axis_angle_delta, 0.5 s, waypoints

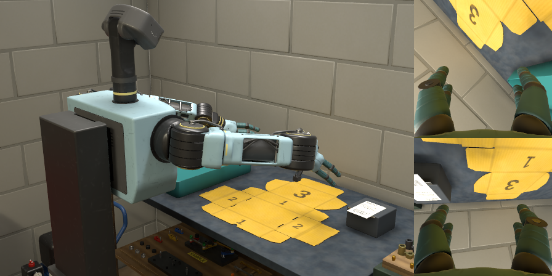R 708 -156 1025, 71 13 -69, -10 99 9, 112, tips 19 -66 131, 19 66 131, -19 66 131, -19 -66 131. L 721 201 1049, 77 -23 -60, -31 68 -66, 112, tips 19 66 131, 19 -66 131, -19 -66 131, -19 66 131. Base. Camera -670 -1120 1669, 64 71 -30, 74 -67 -1

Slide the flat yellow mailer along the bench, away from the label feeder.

right position: 0.4 0.2 -6.6; gripper: 9.2; thumb: 0.0 1.5 0.2; index: 0.0 -1.9 0.2; middle: 0.0 -1.9 0.2; ring: 0.0 1.9 0.2
left position: 0.6 0.2 -8.5; rotation: -0.09 0.17 -0.98 0.5; gripper: 9.2; thumb: 0.0 -1.5 0.2; index: 0.0 2.0 0.2; middle: 0.0 2.0 0.2; ring: 0.0 -2.0 0.2
base: 0.0 0.0 0.0
